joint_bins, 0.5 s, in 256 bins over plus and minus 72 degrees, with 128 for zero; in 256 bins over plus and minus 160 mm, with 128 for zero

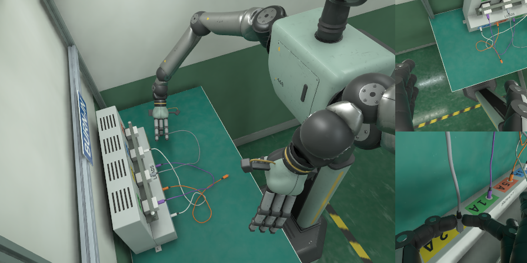R joints 62 65 -106 72 -19 34 26, 536 -385 84, 29 62 -73, 1 76 65, 5, tips 0 -14 128, 23 88 141, 0 8 130, -23 77 145. L joints 10 120 30 141 -64 36 -127, 380 269 546, 32 -17 -93, -36 -93 5, 126, tips 0 76 145, 23 -74 147, 0 -74 147, -23 -74 147. Torso joints 890. Base. Camera 555 506 1110, -15 -63 -76, -94 34 -10

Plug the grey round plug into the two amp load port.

121 111 129 103 132 137 129 0 128 124 132 128 121 131 128 136 137 128 127 129 128 128 128 128 128 128 128 255 128 128 128 128 128 128 128 128 128 128 128 128 128 128 128 128
